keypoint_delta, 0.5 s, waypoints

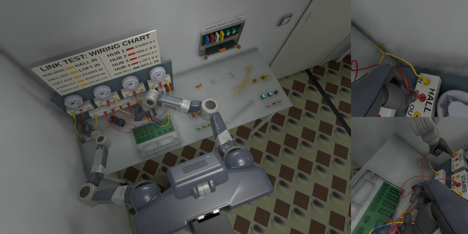R -221 1256 471, 17 98 5, -95 17 -25, 13, tips 17 27 106, 18 67 108, 6 43 74, -10 40 66, -22 39 60. L -608 1259 466, -39 -5 92, 67 -70 24, 0, tips 15 -38 125, 16 -55 126, 6 -45 63, -10 -43 56, -22 -42 51. Base. Camera 1474, -3 93 36, 100 3 0

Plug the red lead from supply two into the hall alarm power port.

R500500501505499499496500497t500500500i500500500m500500499r500500499l500500499 L503508523483485491478492488t501492497i502510497m500500500r500500500l500500500 B500500499
